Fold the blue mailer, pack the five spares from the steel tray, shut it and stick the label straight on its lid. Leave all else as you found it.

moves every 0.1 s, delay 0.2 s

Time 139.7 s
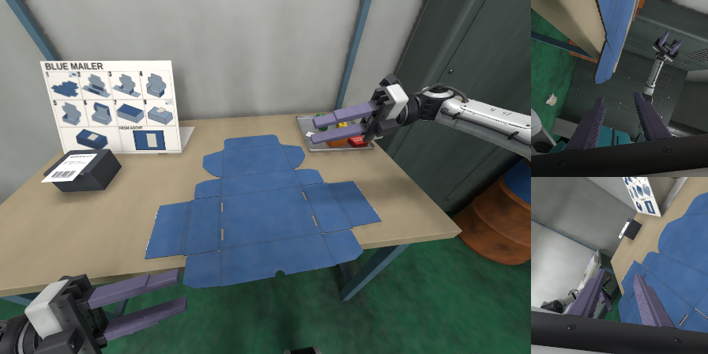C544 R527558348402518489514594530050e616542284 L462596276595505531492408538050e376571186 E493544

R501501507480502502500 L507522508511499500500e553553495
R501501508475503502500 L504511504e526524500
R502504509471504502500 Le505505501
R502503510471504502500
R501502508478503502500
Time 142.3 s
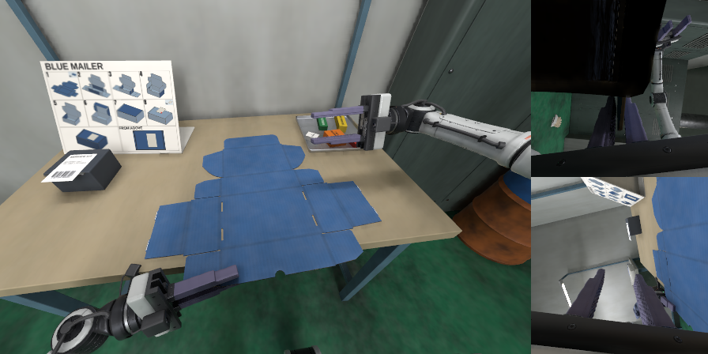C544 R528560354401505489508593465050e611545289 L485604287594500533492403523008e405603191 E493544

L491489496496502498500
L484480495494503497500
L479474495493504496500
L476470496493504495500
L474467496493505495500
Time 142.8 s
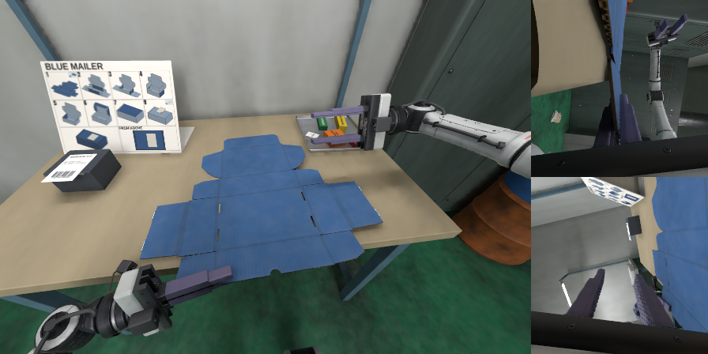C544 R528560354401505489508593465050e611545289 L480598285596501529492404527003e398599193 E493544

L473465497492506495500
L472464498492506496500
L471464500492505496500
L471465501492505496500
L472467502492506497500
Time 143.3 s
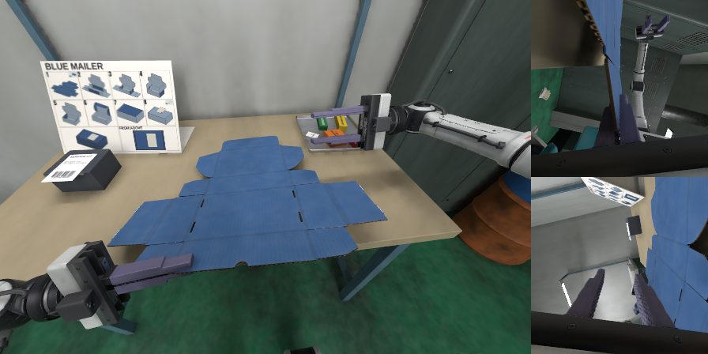C544 R528560354401505489508593465050e611545289 L465579283598498518490410542003e386592199 E493544

L474470503493505497500
R501508497 L477474504494504497500e484485514
R502523491 L481478504494504498500
R504535487 L487485503
R504537486 L495493502498500499500
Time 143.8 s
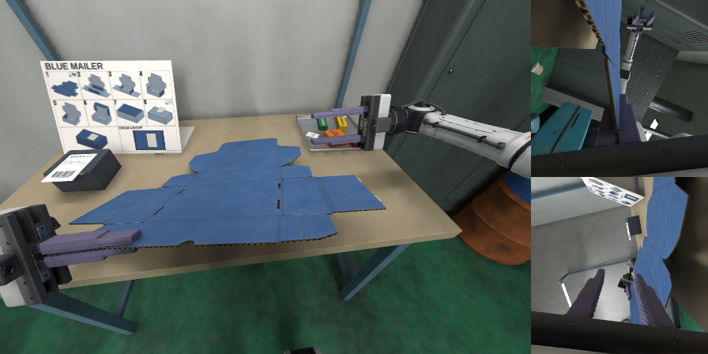C544 R529562353401505489508593465050e612546288 L451562285600495508491416554003e377583208 E493544

R503528489e503507496
R501513495
hold
hold
R485502498500500500490
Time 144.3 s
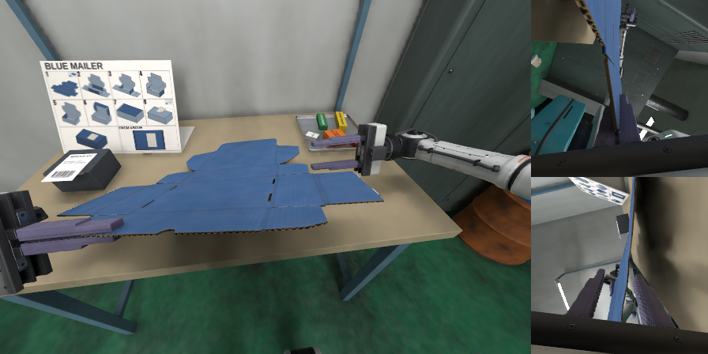C544 R530576348401504490508593465050e614550286 L449559286600494507491418556003e376583208 E493544

R470504495500500500485
R464505494
R464504495
R464502496
R465501496
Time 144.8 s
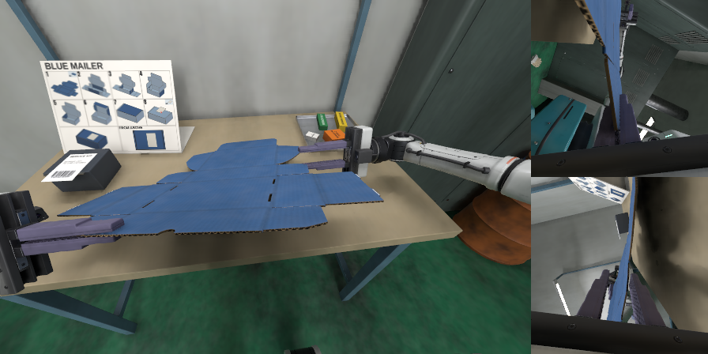C544 R517578346401505489508593465035e611552288 L449559286600494507491418556003e376583208 E493544

R465501496
R467501497500500500465e488500509
R480500498
hold
R500500500
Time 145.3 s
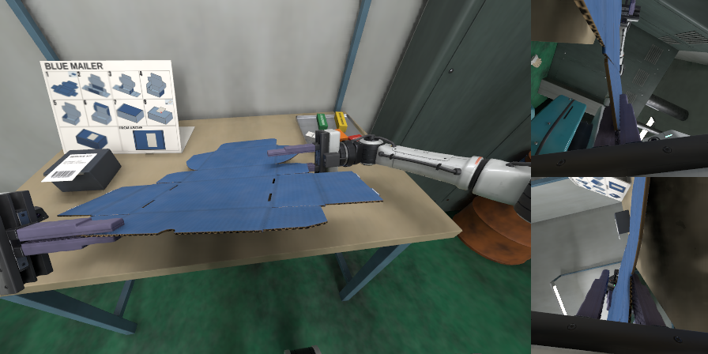C544 R499578344401505489508593465035e605553292 L449560286600494508491418556003e376583208 E493544

hold
hold
L500500500498501500500
hold
R500498501501500501500 L500500500499500500500
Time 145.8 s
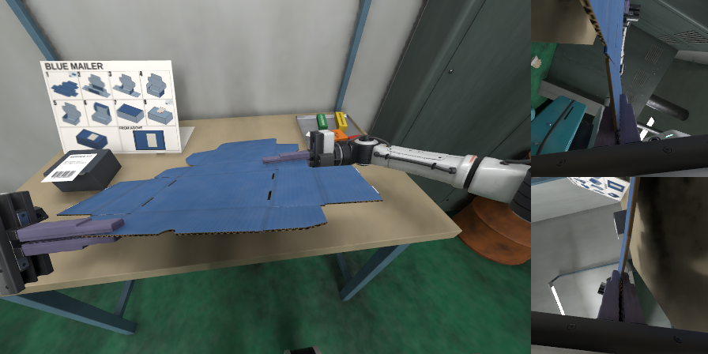C544 R498579344401506489509593465003e605553292 L449560286600494508491417556003e376583208 E493544

R501496503510499502500 L503500501500500502500
R501495506520497502500 L505500503500500504500
R501496506524496501500 L507501505492501504500
R501497504524495501500 L507501506482501504500
R501497502524495501500 L508501506477501504500
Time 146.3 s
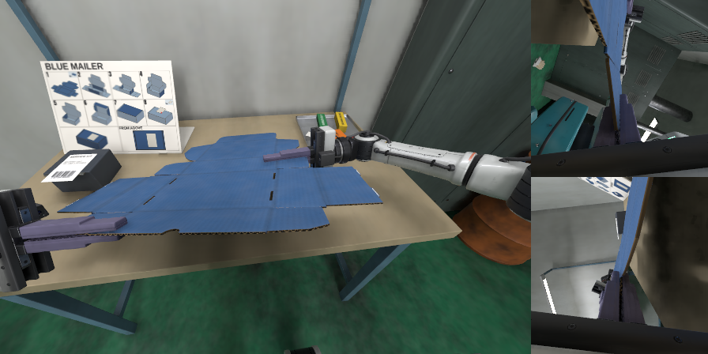C544 R499577346401508487510598485003e604552294 L450560287600498508494418556003e374580210 E493544

R501498500525495500500 L508502507475501503500
R501498499525495500500 L508503509475500502500
R500499498525495500500 L508504510475500502500
R500499497525495500500e502496499 L507505510475500502500
R501499496525496501500 L508506510475500502500
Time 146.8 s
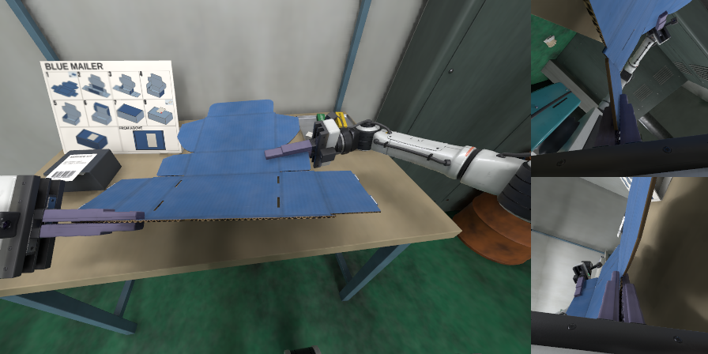C544 R500576348402513485509596526003e603552294 L454561290600506505499445584003e369571215 E493544

R501499495525496501500 L508507511476500502500
R501500495525496501500 L508508512476500502500
R502501494525496501500 L508510512475499501500
R502502493525496501500 L509511511475499501500
R503503493525496501500 L508512511476499501500
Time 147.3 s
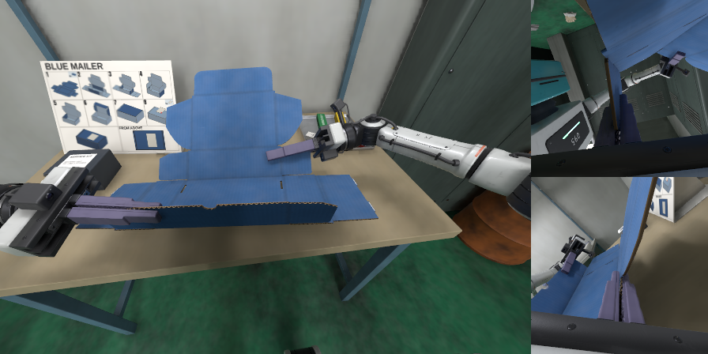C544 R501575346403520486504571571003e606552292 L458565297599512501500495600003e368569227 E493544

R503504492525496501500e509499493 L508514511476499501500
R503505492524496501500 L508515511475499500500
R503504492524496502500 L507516511476499500500
R503505491525497502500 L507516509479498501500
R504507491525497502500 L508516507483498501500
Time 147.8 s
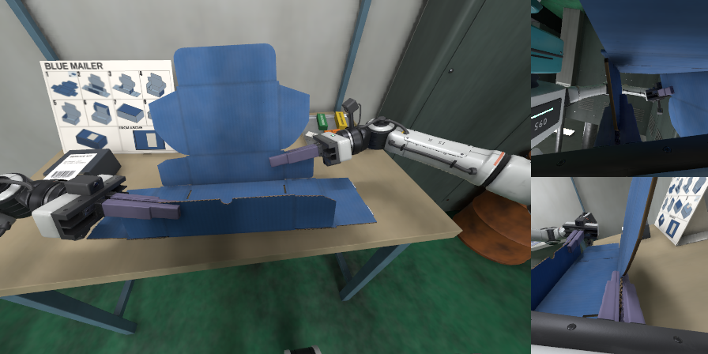C544 R503577342403523490497531595003e611554287 L462572303599512497498541591003e371572235 E493544

R504508491524497503500 L508514503491498501500
R503509491524497503500 L508511499500498502500
R504509490524497503500 L508507493513497503500
R504511490524497503500 L509506488523497503500
R504512491525497503500 L509506486527498504500
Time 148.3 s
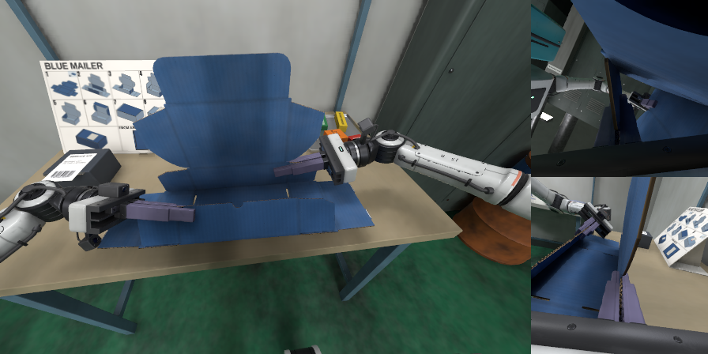C544 R505581337402521495492484598003e616559280 L466580305599514499494555584003e372574234 E493544

R503512493522498503500 L508506487527498504500e494494478
R502510497508499501500 L506506488523499503500e496495482
R500506502494500498500 L503505491519500503500e498498486
R498505505487500497500 L501505492517501502500e498499487
R498506506486500497500 L501506492517501502500
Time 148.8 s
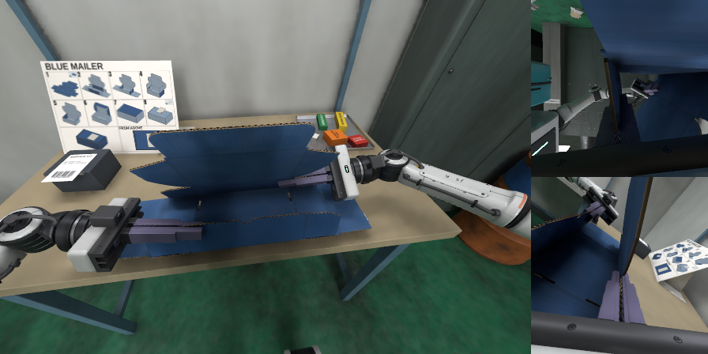C544 R507586334402518498490454588003e618563276 L469583298598518509488515598003e369572225 E493544

R498506506486500498500 L502507491517501503500
R499506505486501498500 L502507491517501503500
R498506505486501497500 L501508491517501502500
R498506506486500497500e492496510 L501509492516501502500
R498506506486500498500e491496511 L502509492516500502500
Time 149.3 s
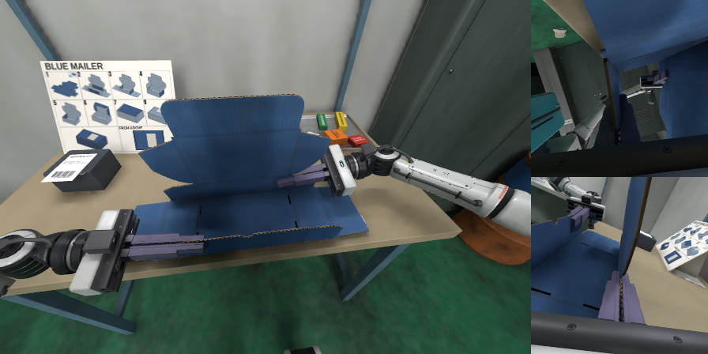C544 R507589337402519493488477597003e614563281 L470587294597518515488483598003e369571217 E493544

R499507505486501498500 L502508492515501502500
R499504503491501498500 L500505495510501502500
hold
R499501500 L501500500
hold
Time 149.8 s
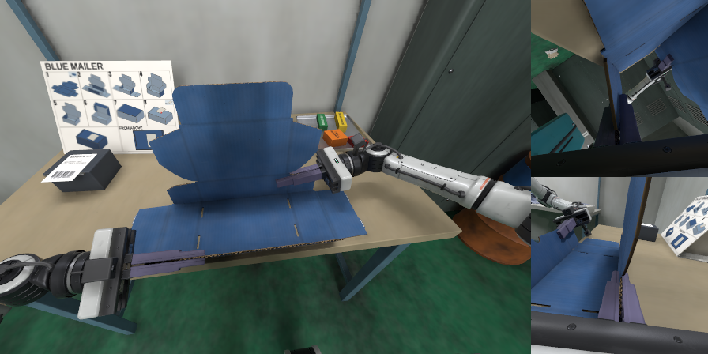C544 R507591340403520488488501599003e610562285 L470591290597516519489457590003e370573210 E493544

L501500500501500500517
hold
hold
hold
hold
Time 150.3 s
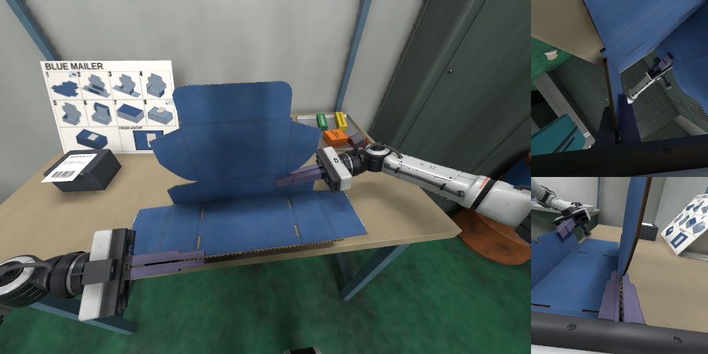C544 R507592340403521488488501599003e610562285 L470591290597516519489456589005e370574210 E493544

hold
L498500499500499501520
L491499498499497506500
L484497496499494512500
L483497495500494512500e484449490
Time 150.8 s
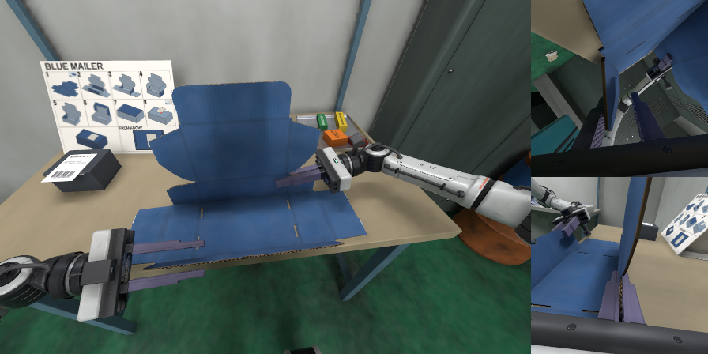C544 R506592340403521488488501599003e610562285 L469591289596520521489456589040e369569209 E493544

L487497495500495510500e492464489
L488497496500496509510e498481486
L485495494500496510500
L479493492500495510500
L472489488500496507500e519527461
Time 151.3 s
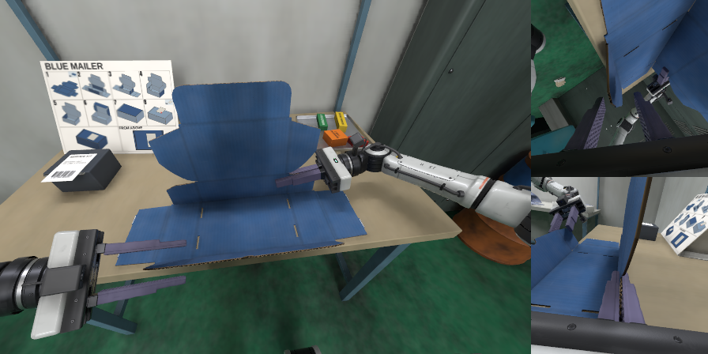C544 R506592340403521488488501599003e610562285 L461589286587539530490454588050e365553201 E493544

L469486483e524532461
L476493476e530536464
L485503472e533532466
L494513473e535529470
L501523477e532523475
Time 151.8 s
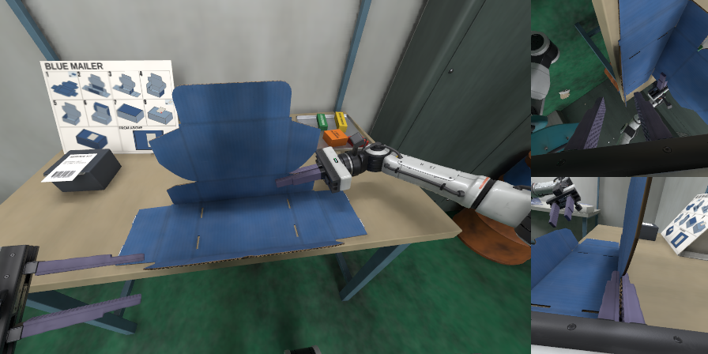C544 R506592340403521488488501599003e610562285 L447586276583544534489453588050e379570180 E493544

L505530493e516514491
L505532511
L504521525498501500500
L504506533496500500500
L505494535
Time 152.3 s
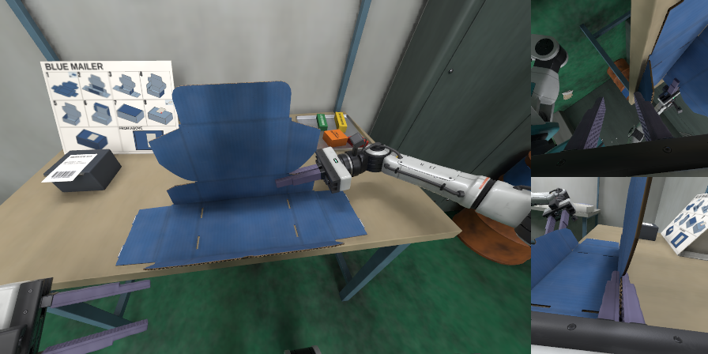C544 R506592340403521488488501599003e610562285 L449600276584544533490454588050e384577179 E493544

L508487534
L517486529
L526489523
L532494515
L535498507501499500475e494497526
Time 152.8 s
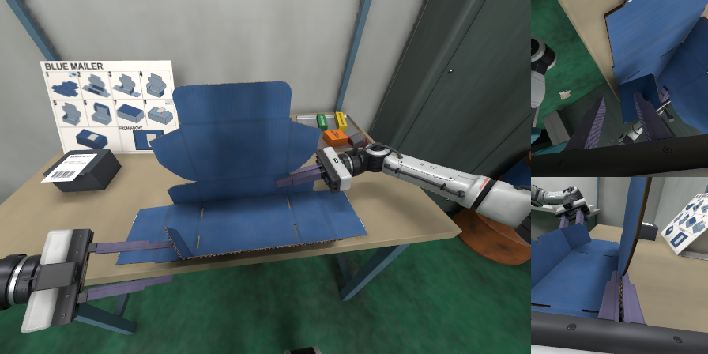C544 R506592341403521489489501599003e610562285 L457595292583545531490457590050e371573202 E493544

L528501498e498500514
L518503492500500499500e501502503
L510503493
hold
hold
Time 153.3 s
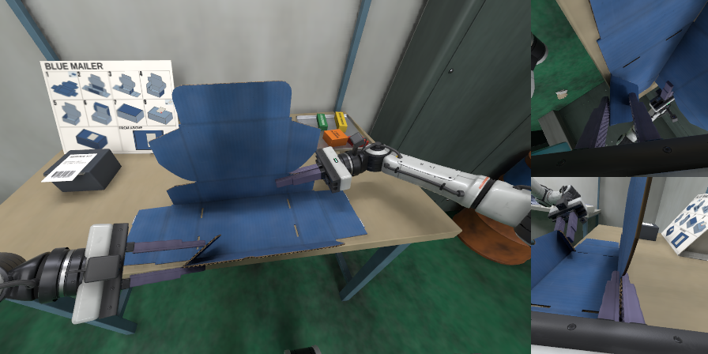C544 R506592340403521488488501599003e610562286 L469595292583545532489456589025e370572209 E493544

L500500500500500500490
L500500500500500500490
L500500500500500500493
hold
hold
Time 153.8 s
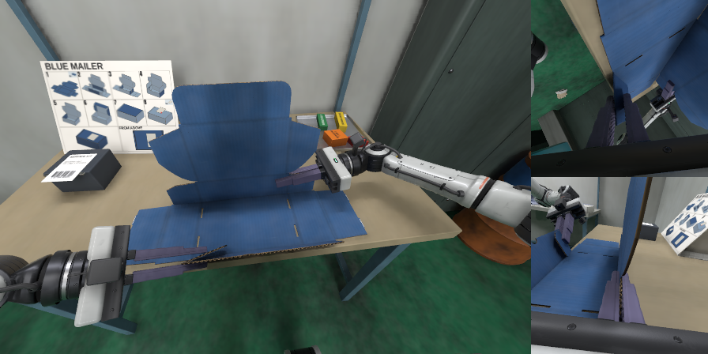C544 R506592340403521488488501599003e610562285 L469596292583545532489456589015e370572209 E493544

hold
L500501500500501500517
hold
hold
hold
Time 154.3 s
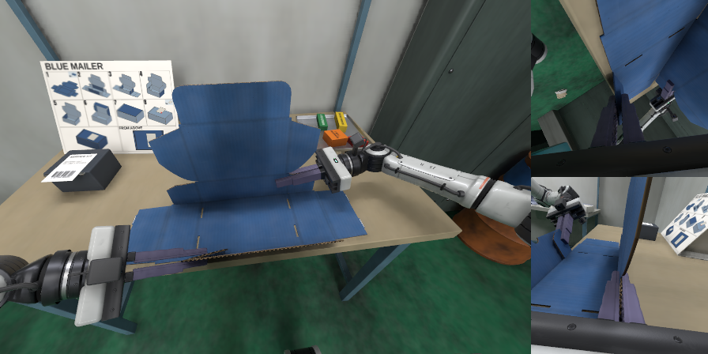C544 R506592340403521488488501599003e610562285 L469596292584544532489456589008e370573209 E493544

L500500499
hold
L500499500500500500497
hold
L500500500500500500509
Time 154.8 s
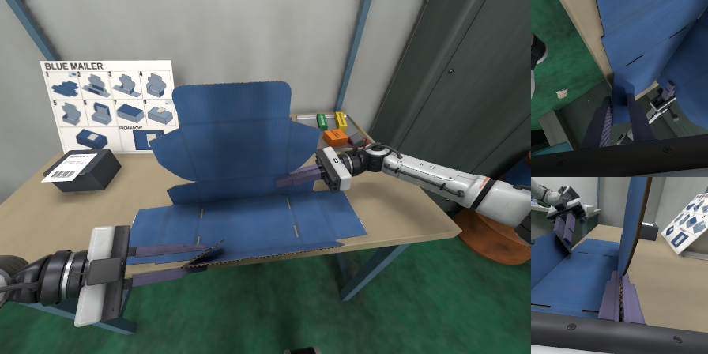C544 R506592340403521488488501599003e610562285 L469596292584545532489456589026e370573209 E493544

hold
L498500500500500500527
L483496497501500501500
L466492494502500501500e498485473
L460492498499500500500e502493478
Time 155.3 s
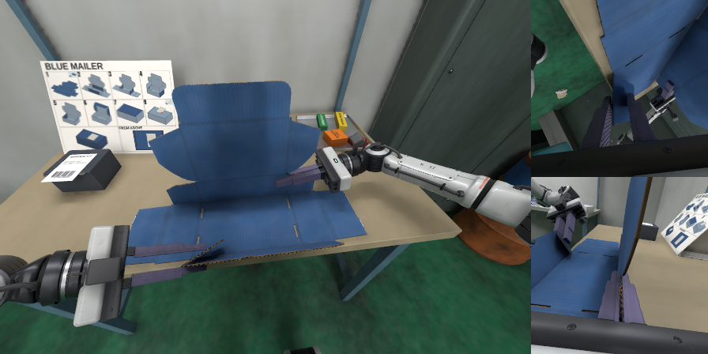C544 R506592340403521488488501599003e610562285 L468595292584544532489456589037e370572208 E493544

L461493509494500499500e498494499
L469494517491500499500e491486517
L479496520490501499500e485475526
L484498521490500499500e488477530
L483498523489499499500e496498528
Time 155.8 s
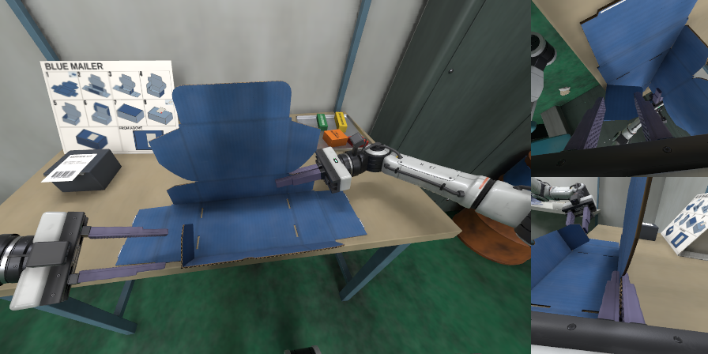C544 R506592340403521488488501599003e610562285 L448591296584547527490466593050e366562208 E493544

L481498525488499498500e506523531
L480498528487500498500e513534539
L480498532486500498500e514527546
L480498537486500499500
L483500543489500499500
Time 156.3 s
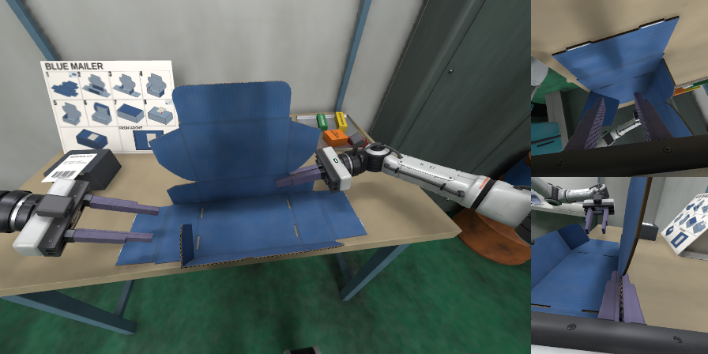C544 R506592340403521488488501599003e610562285 L439590309586549516489487598050e368569223 E493544

L488502549495499500500
L492504553
L493505554
L503506543
L520507523
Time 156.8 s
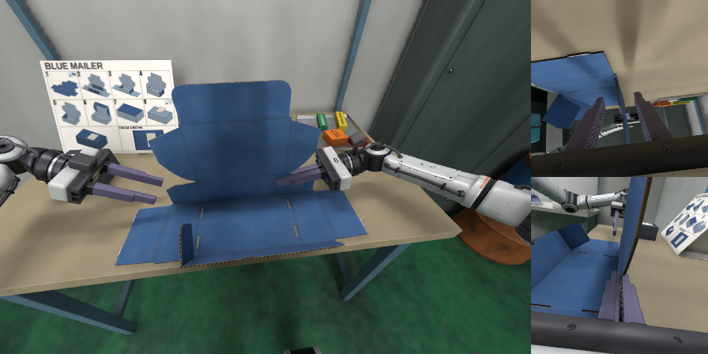C544 R506591340403521488488501599003e610562285 L432591335586550509489501599050e379573252 E493544

L527507504
L524506490
L520503481
L518501474
L522500475
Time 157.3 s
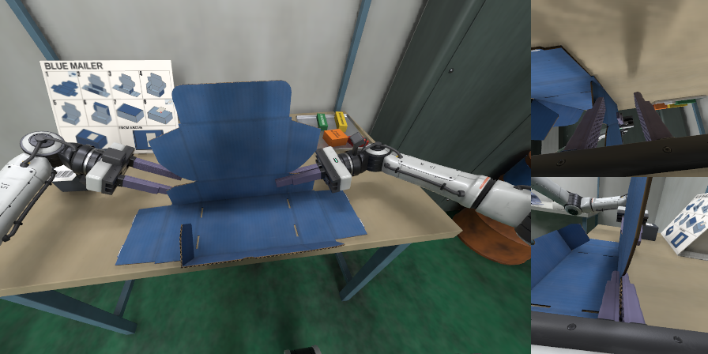C544 R506591340403521488488501599003e610562285 L442595340586551510488500599050e385574261 E493544

L528500482
L532500492
L534500501
L529500507500501499475
L519500512
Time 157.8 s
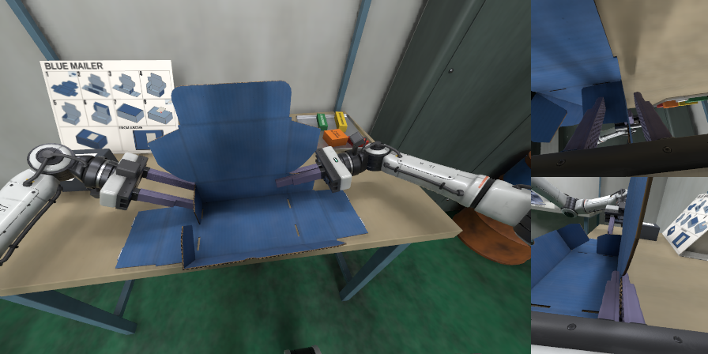C544 R506591340403521488488501599003e610562286 L459595331586550511488500599050e384579254 E493544

L510500512500500500500
hold
L500500502
hold
L500500500500499500483
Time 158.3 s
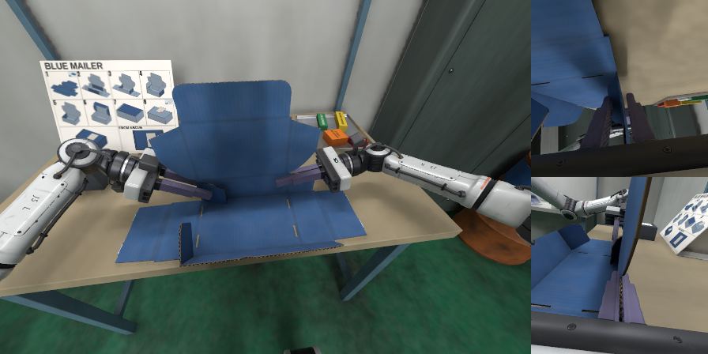C544 R506591341403520489489501599003e610562285 L464594335586550510489500599025e387580258 E493544

hold
L499500501500500500500
L499500501
hold
hold
